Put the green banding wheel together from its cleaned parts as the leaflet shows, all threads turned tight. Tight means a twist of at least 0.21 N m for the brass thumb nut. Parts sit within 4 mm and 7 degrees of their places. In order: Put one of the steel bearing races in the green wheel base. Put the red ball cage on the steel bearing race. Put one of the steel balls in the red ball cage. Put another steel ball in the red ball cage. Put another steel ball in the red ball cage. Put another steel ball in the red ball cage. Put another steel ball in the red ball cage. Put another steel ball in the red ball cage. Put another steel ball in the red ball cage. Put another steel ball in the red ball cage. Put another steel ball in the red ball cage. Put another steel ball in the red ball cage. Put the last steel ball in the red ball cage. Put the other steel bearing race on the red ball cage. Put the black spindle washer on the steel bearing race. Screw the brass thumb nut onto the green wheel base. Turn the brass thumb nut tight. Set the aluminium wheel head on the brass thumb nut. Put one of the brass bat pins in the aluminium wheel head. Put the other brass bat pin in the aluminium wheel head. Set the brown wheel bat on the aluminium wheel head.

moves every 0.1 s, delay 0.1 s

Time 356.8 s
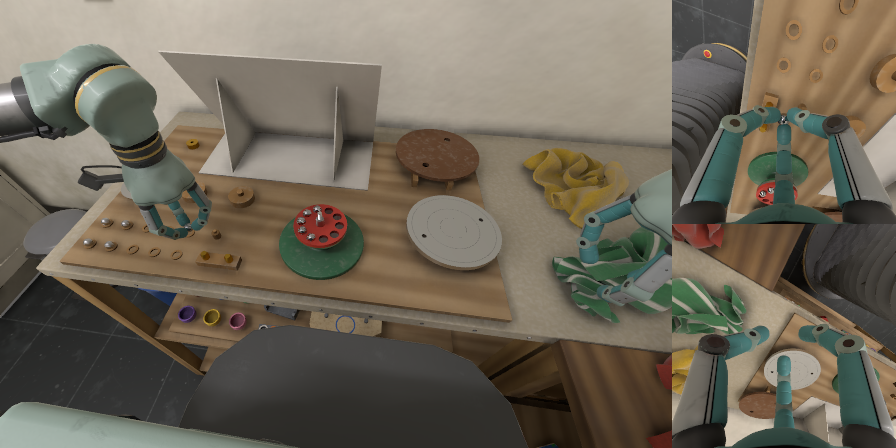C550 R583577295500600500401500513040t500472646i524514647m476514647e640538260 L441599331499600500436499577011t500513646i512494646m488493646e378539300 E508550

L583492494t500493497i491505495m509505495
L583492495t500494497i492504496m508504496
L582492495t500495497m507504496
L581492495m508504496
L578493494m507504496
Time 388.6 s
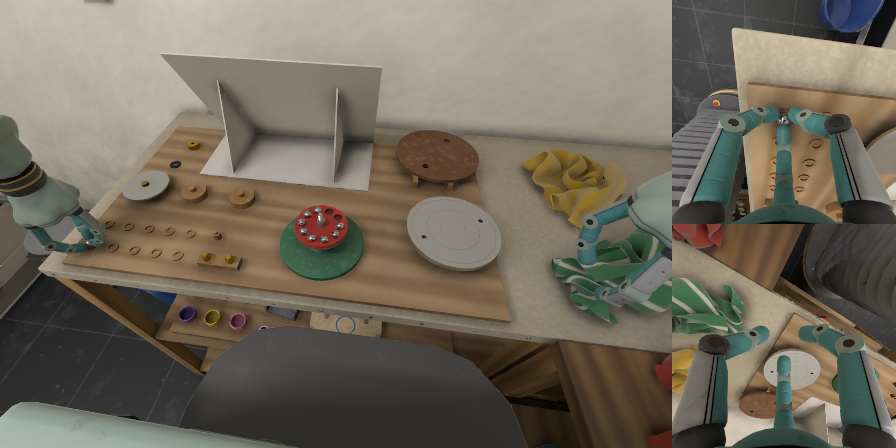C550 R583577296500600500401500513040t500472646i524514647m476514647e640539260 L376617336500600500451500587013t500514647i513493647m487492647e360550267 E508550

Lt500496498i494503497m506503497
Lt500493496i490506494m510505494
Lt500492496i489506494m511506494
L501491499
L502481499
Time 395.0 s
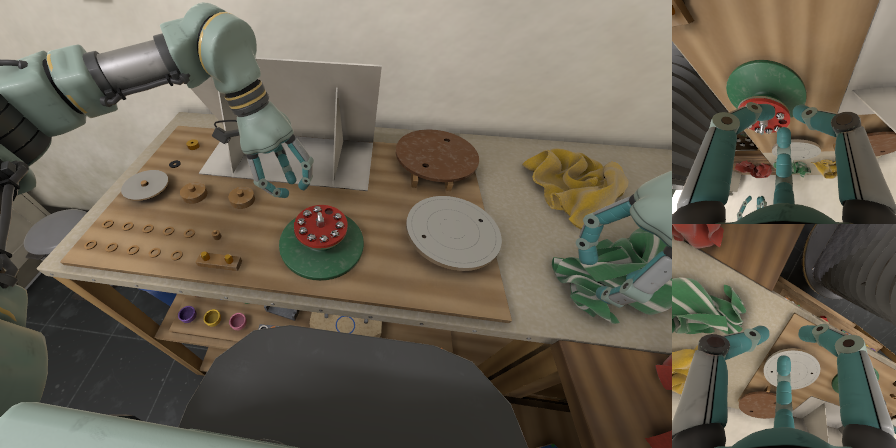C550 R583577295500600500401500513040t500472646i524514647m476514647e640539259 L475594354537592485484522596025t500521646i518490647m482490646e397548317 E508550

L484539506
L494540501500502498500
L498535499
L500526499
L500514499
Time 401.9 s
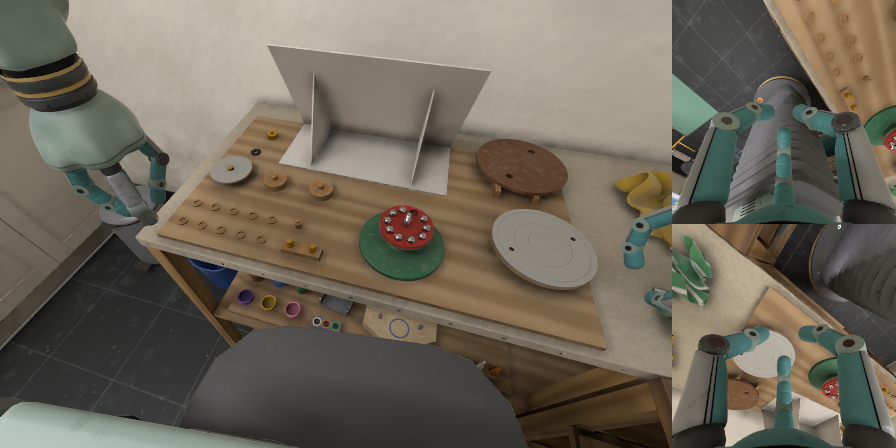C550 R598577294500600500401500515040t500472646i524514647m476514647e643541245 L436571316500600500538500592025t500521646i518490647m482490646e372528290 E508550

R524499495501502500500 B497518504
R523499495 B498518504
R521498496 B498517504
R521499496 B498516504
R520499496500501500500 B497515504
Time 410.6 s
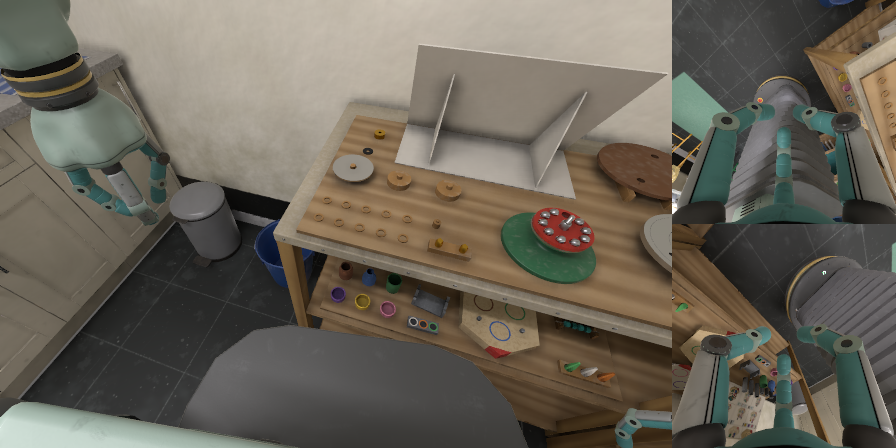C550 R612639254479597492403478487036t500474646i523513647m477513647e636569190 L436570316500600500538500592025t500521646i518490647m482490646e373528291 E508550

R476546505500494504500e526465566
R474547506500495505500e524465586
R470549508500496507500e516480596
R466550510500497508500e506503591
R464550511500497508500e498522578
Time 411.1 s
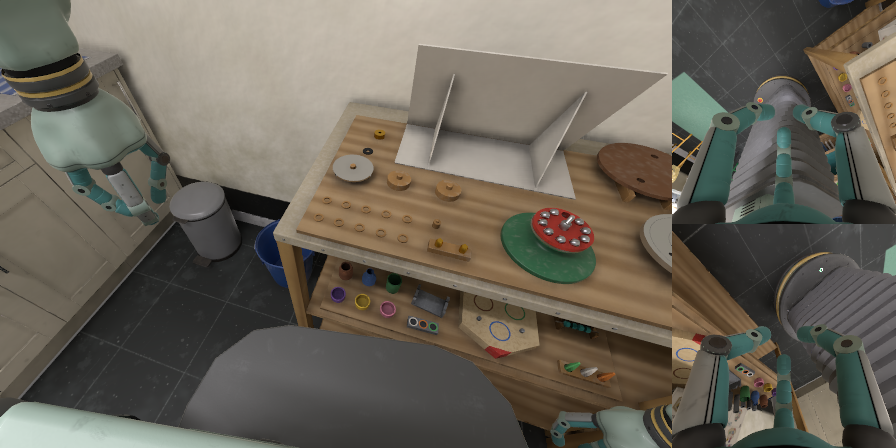C550 R600663256472595488407470478036t500474646i523513647m477513647e646557227 L436571316500600500538500592025t500521646i518490647m482490646e373528291 E508550

R461549511500497508500e491538562
R461548511500496508500e487546548
R461547511500497508500e483551536
R462547511499497508500e480551532
R461546511499497508500e476550532
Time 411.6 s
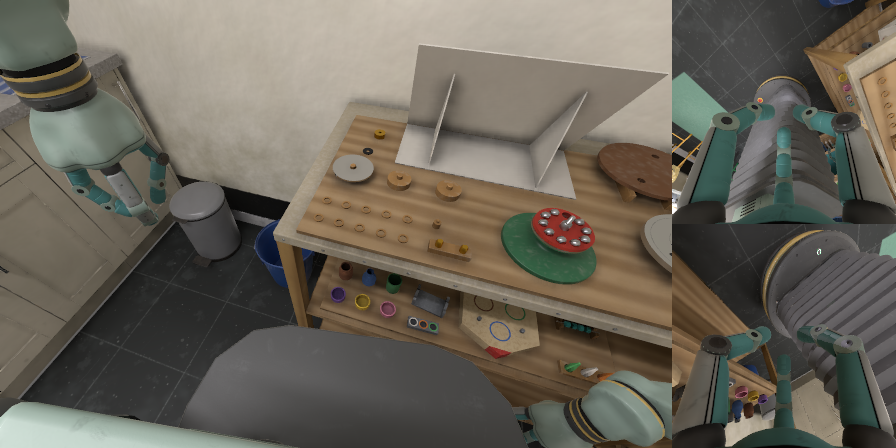C550 R585682261462592486412460474036t500474646i523513647m477513647e642571246 L436570316500600500538500592025t500521646i518490647m482490646e373528290 E508550

R462546511499496507500e473548533
R462546512500497507500e470547531
R466542511500497506500
R472533509500498505500
R481522505500498504500
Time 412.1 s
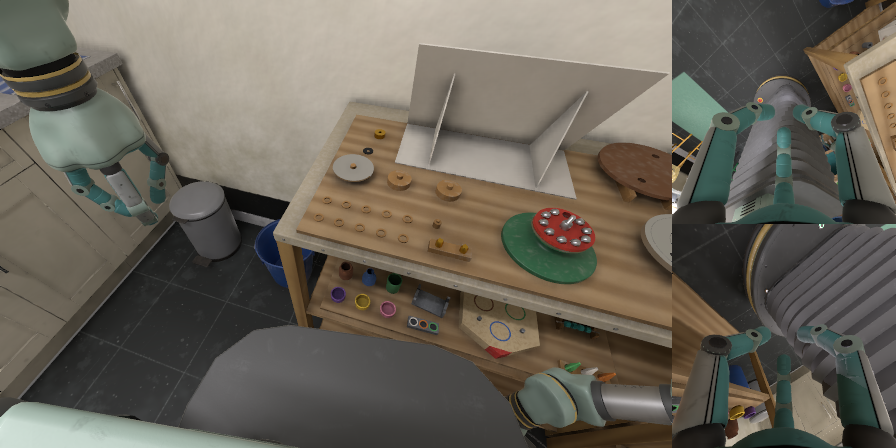C550 R567703266452586482419449471036t500474646i523513647m477513647e629595260 L436570316500600500538500592025t500521646i518490647m482490646e373528290 E508550

R490511502
hold
R500500500
hold
hold
R500500499 L500500499
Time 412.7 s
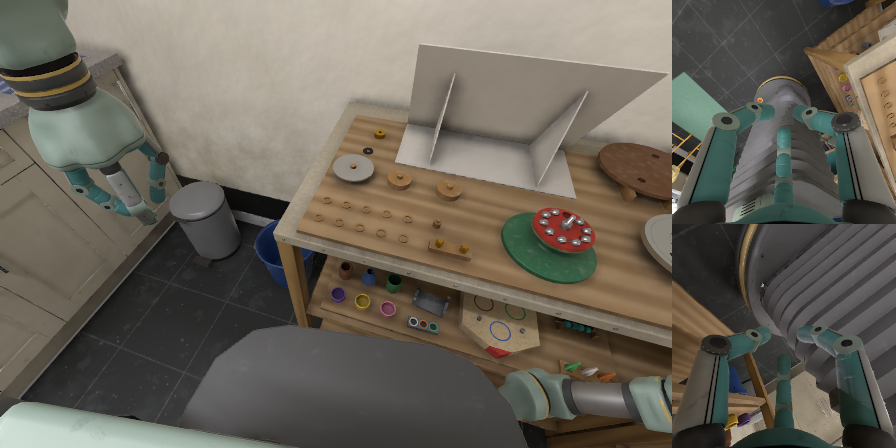C550 R564707267450585481421447470036t500474646i523513647m477513647e626598260 L436570316500600500538500592025t500521646i518490647m482490646e373528290 E508550

R500503499e499505501 L500504499e501505501
R500510499e499511501 L500510499e501511501
R500518499e499519501 L500518499e501520501
R500526500e498526500 L500525499e500526501
R500530500e497531500 L500530499e500529501
R500530500e497531500 L500531499e500529501
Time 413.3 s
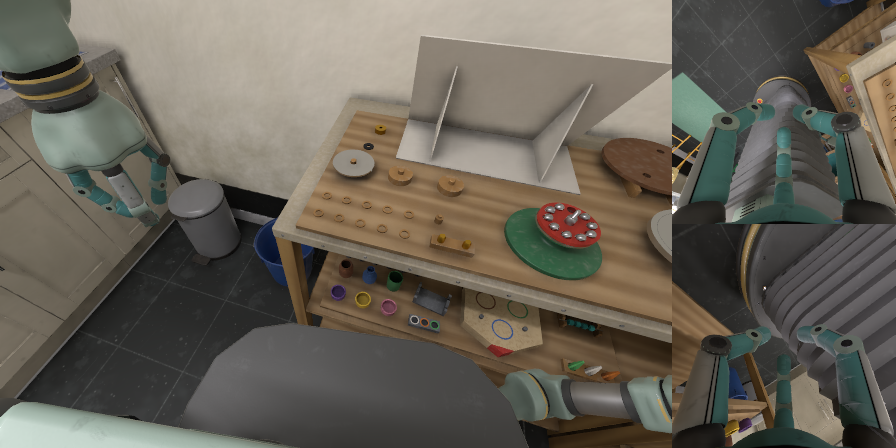C550 R564709267450585481421447470036t500474646i523513647m477513647e625600260 L436571316500600500538500592025t500521646i518490647m482490646e373530290 E508550

R500526499e499527500 L500527499e500527501
R500524499e500525500 L500524498e501525501
R500523499e500525500 L500523499e501525501
R500524499e500526501 L500524499e501525501
R500525499e500526501 L500524499e501526501
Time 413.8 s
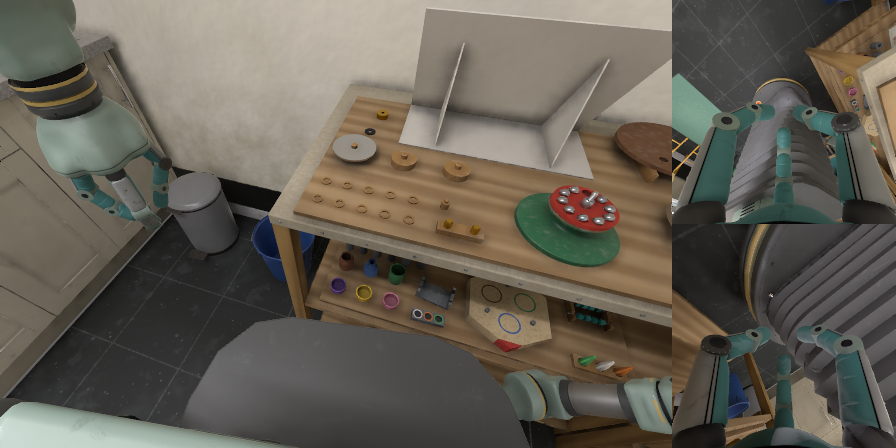C550 R564709267450585481421447470036t500474646i523513647m477513647e625601260 L436573316500600500538500592025t500521646i518490647m482490646e373530290 E508550

R500526499e500527501 L500525499e501527501
R500526500e500527500 L500525499e501527501
R500526500e500528500 L500526499e501527501
R500525500e500527500 L500525499e501527501
R500524499e501526501 L500524499e501526501
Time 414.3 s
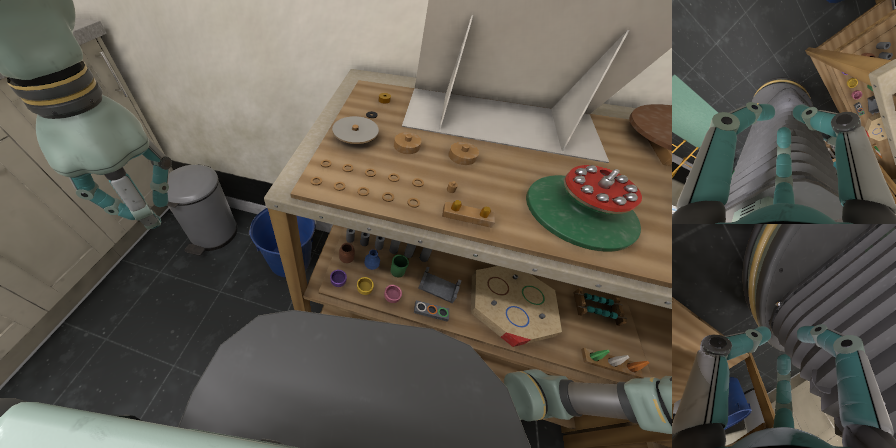C550 R564709267450585481421447470036t500474646i523513647m477513647e625599260 L436572316500600500538500592025t500521646i518490647m482490646e373529290 E508550

R500519499e503522501 L500520499e501524501
R500513500e502516501 L500513499e501517501
R500505500
hold
hold
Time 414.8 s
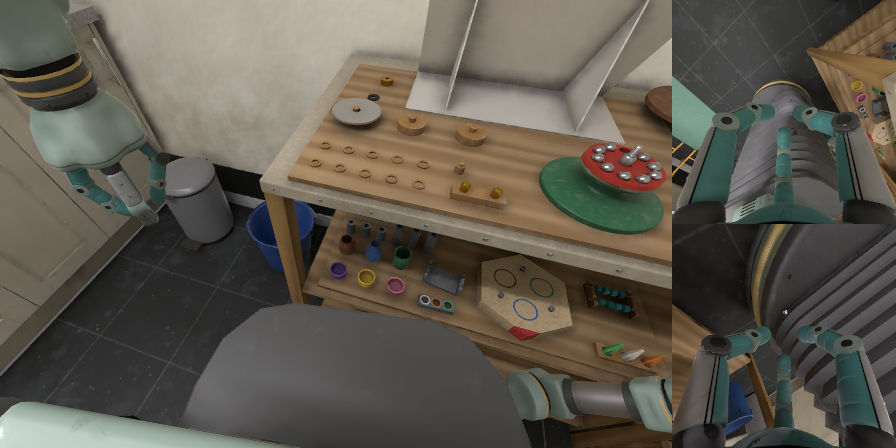C550 R564707267450585481421447470036t500474646i523513647m477513647e626598260 L436570316500600500538500592025t500521646i518490647m482490646e373528290 E508550

hold
hold
Rt500496500
Rt500493502
hold
Rt500493501
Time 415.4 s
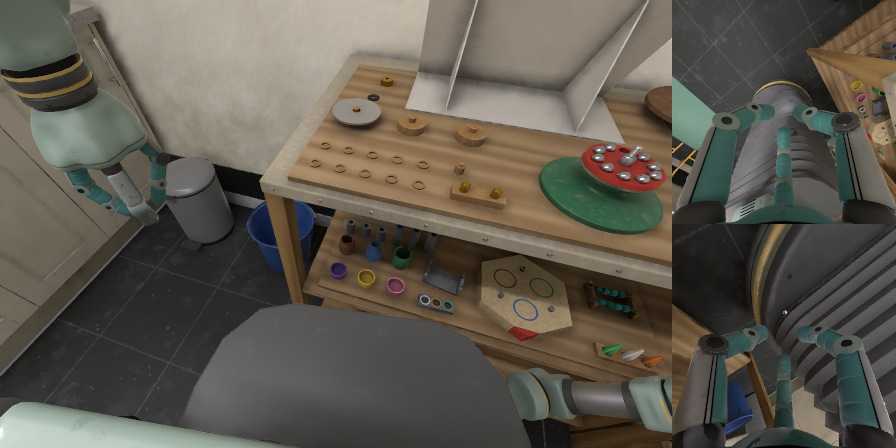C550 R564708267450585481421447470040t500468648i523513647m477513647e626598260 L436571316500600500538500592025t500521646i518490647m482490646e373528290 E508550

Rt500493501
Rt500493501
Rt500493501
Rt500493501
Rt500493500
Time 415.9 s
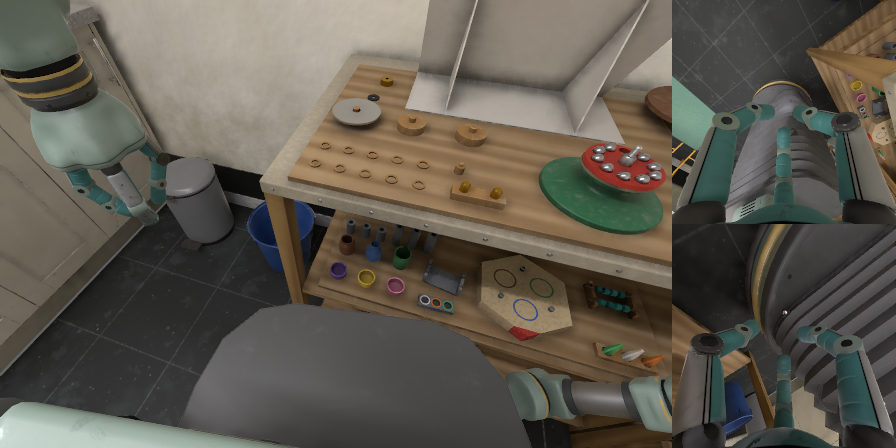C550 R564708267450585481421447470046t500459649i523513647m477513647e626598260 L436571316500600500538500592025t500521646i518490647m482490646e373528290 E508550

Rt500493500
Rt500493500
Rt500493500
Rt500493500
R499500499t500493500
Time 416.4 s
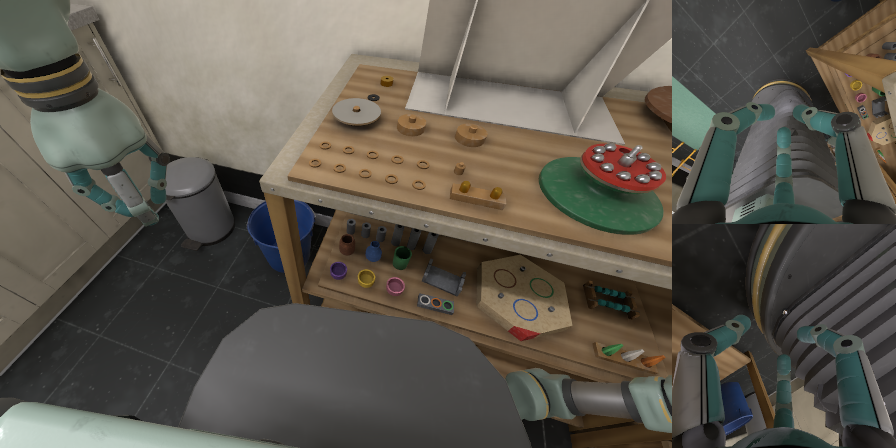C550 R564708267450585481421447470054t500447649i523513647m477513647e626598260 L436571316500600500538500592025t500521646i518490647m482490646e373528290 E508550

R497503499t500493499
R495507498500501500500t500494499
R493511498t500496500
R492514497500502500500
R491515497t500499500
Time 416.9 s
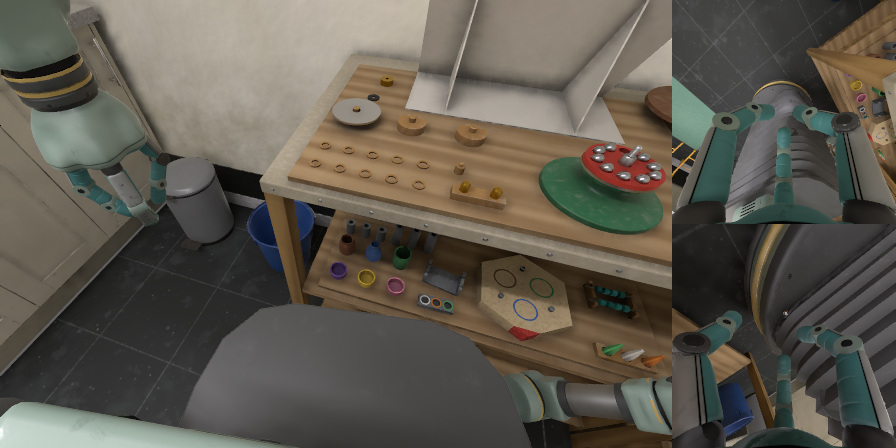C550 R562711267450585482420447471060t500438649i523513647m477513647e624601261 L436571316500600500538500592025t500521646i518490647m482490646e373528290 E508550

R491515497500502500500t500498500
R491515497
R492515497500502499500
R491515497t500498500
R491515497500502499500
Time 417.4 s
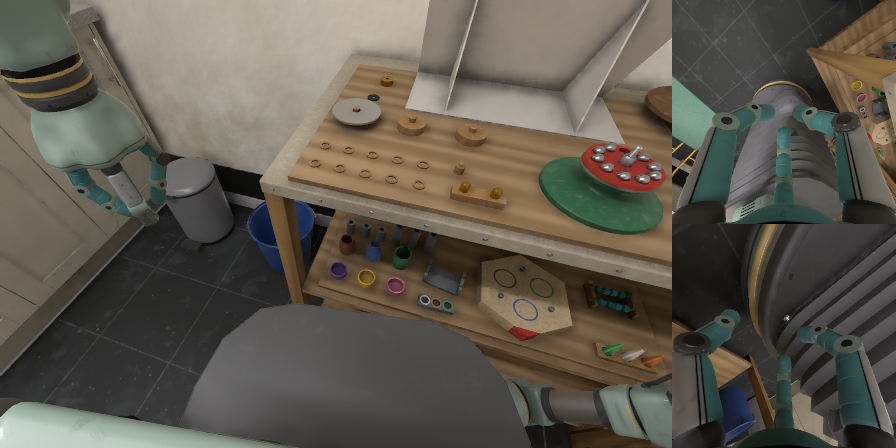C550 R558717266450585483420447473061t500436649i523513647m477513647e620606260 L436571316500600500538500592025t500521646i518490647m482490646e373528290 E508550

R491515497500502500500t500498500
R491515496t500498500
R491514497501502500500
R491514497t500498500
R492513497500502500500
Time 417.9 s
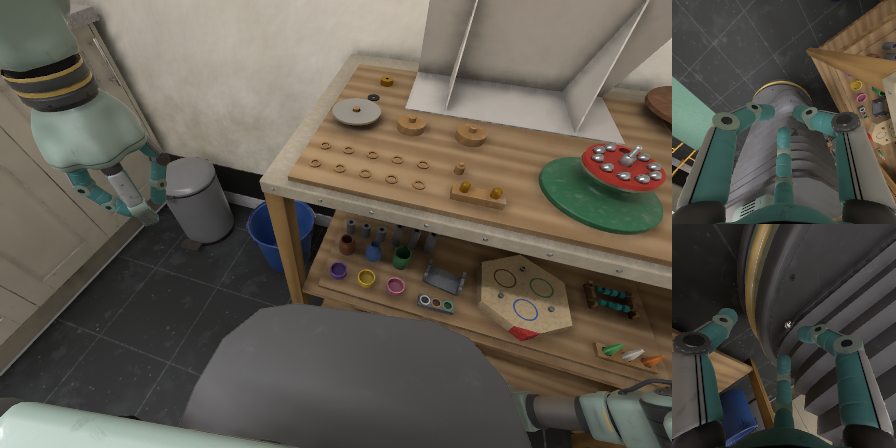C550 R554724264450585484419447475063t500433649i523513647m477513647e615613259 L436571316500600500538500592025t500521646i518490647m482490646e373528290 E508550

R493512497t500498500
R495508498500501500500
Rt500498500
hold
Rt500498500
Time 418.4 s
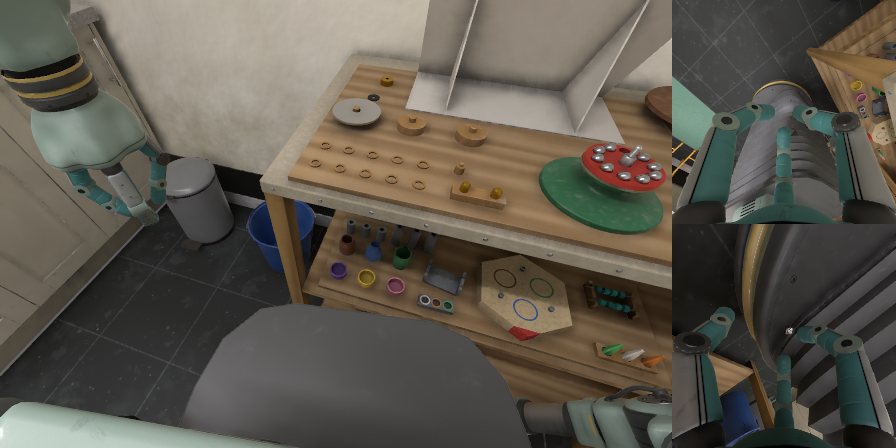C550 R552728264449585485419447476065t500430649i523513647m477513647e612616258 L436571316500600500538500592025t500521646i518490647m482490646e373528290 E508550

Rt500498500
Rt500498500
Rt500498500
Rt500498500
Rt500497500
hold
R501499501t500497499
Rt500496499
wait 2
Rt500497499
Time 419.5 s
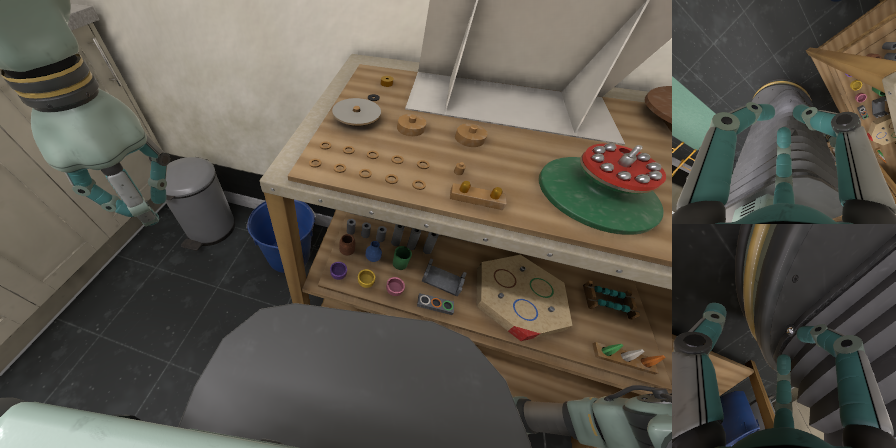C550 R553728264449585485419447476071t500421648i523513647m477513647e612616258 L436571316500600500538500592025t500521646i518490647m482490646e373528290 E508550

Rt500497499
R499501499500500501500
R496504498499501503500t500498499
R494509497499502504500
R492511496498502506500
R493512496499502506500
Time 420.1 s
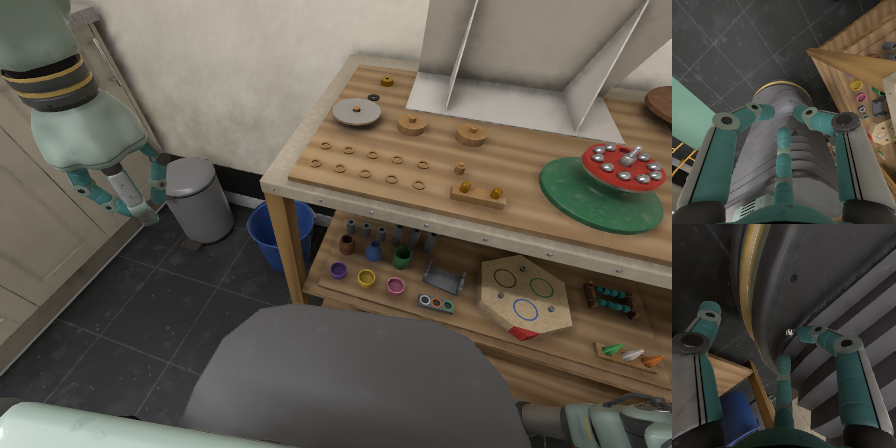C550 R551730263447583485420444478074t500417646i523513647m477513647e611618256 L436571316500600500538500592025t500521646i518490647m482490646e373528290 E508550

R493511497499502506500
R494509497499502505500
R495507498
R495505498
R496505499
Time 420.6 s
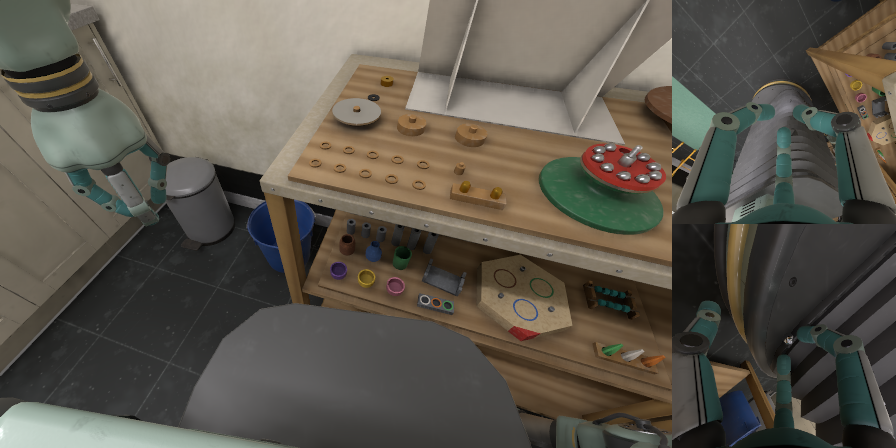C550 R548734262440579484424438481074t500417646i523513647m477513647e605624250 L436571316500600500538500592025t500521646i518490647m482490646e373528290 E508550

R496504498
R496504499
R497502499
R498501500
R500500499
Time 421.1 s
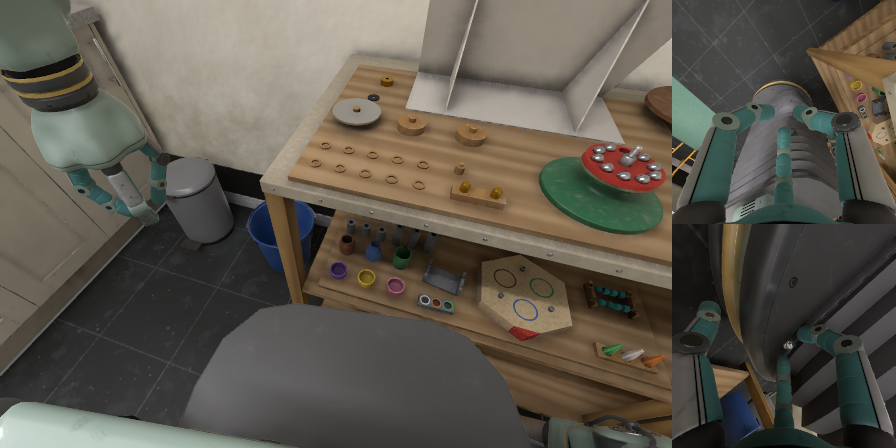C550 R547736262440579484424438481074t500417646i523513647m477513647e602626250 L436571316500600500538500592025t500521646i518490647m482490646e374528290 E508550

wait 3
R501499500
R501500500
hold
hold
R500499500
